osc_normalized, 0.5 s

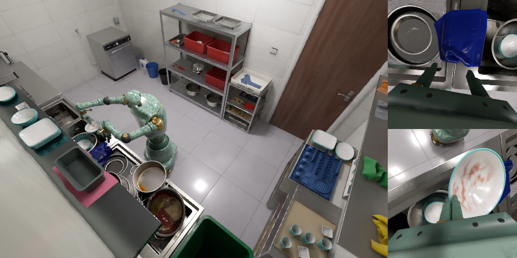R 516 -482 913, -1 41 -91, 11 91 41, 2. L 506 -113 940, 30 -1 -95, -2 -100 0, 70. Base. Camera 713 1341 2499, -46 -45 -76, -70 71 1

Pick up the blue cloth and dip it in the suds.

[0.000, 0.000, 0.000, 0.000, 0.000, 0.000, 1.00, 0.000, 0.000, 0.000, 0.000, 0.000, 0.000, -0.27, 0.223, -0.110, -0.010]
